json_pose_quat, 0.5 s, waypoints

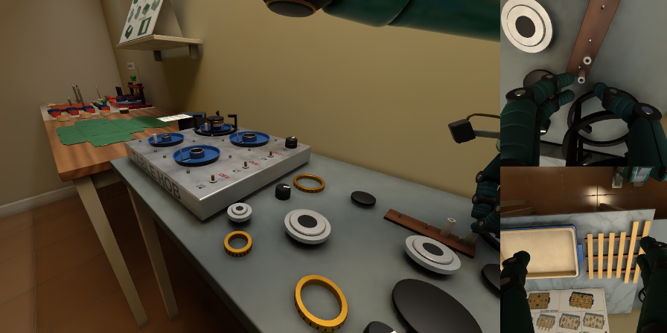R 238 -435 274, 0 0 -100, 0 100 0, 126, tips 0 -75 146, 12 74 147, -12 74 147. L 564 -17 55, -1 1 -100, 97 26 0, 21, tips 0 20 146, 12 -19 147, -12 -18 146. Base. Head 45 26. Camera 173 65 242, 63 64 -44, 71 -71 0
{"right": {"position": [0.238, -0.435, 0.274], "rotation": [0.002, -0.001, 1.000, 0.001], "gripper": 0.126, "thumb": [0.000, -0.075, 0.146], "index": [0.012, 0.074, 0.147], "middle": [-0.012, 0.074, 0.147]}, "left": {"position": [0.564, -0.017, 0.055], "rotation": [0.005, -0.610, -0.793, -0.002], "gripper": 0.021, "thumb": [0.000, 0.020, 0.146], "index": [0.012, -0.019, 0.147], "middle": [-0.012, -0.018, 0.146]}, "base": [0.000, 0.000, 0.000], "head": [0.787, 0.453]}

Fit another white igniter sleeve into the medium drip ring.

{"right": {"position": [0.237, -0.435, 0.274]}, "left": {"position": [0.563, -0.017, 0.039], "rotation": [0.005, -0.610, -0.792, -0.002]}, "head": [0.784, 0.453]}
